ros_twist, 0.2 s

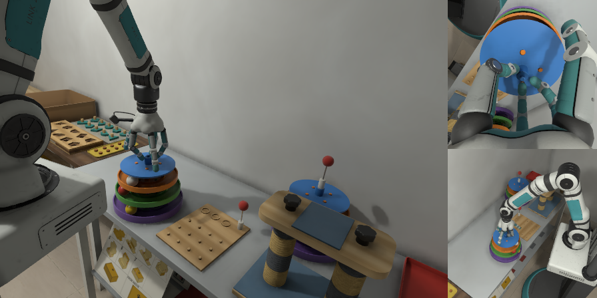R 483 34 189, 0 0 -100, 92 -40 0, 29, tips 0 -22 146, 92 -30 143, 13 18 145, -14 18 146, -97 -31 142. Base. Camera -172 -459 583, 86 31 -40, 37 -92 9

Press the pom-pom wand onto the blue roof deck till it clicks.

twist: {linear: {x: 0.004, y: -0.094, z: 0.090}, angular: {x: 0.00, y: 0.00, z: 0.00}}
gripper: {position: 0.033}
thumb: {thumb_x: 0.000, thumb_y: -0.004, thumb_z: 0.005}
index: {index_x: 0.044, index_y: -0.019, index_z: -0.027}
middle: {middle_x: -0.001, middle_y: 0.000, middle_z: 0.005}
ring: {ring_x: 0.001, ring_y: 0.000, ring_z: 0.005}
little: {little_x: -0.040, little_y: -0.013, little_z: -0.031}
cmd_vel: {linear: {x: 0.000, y: 0.000}, angular: {z: 0.00}}
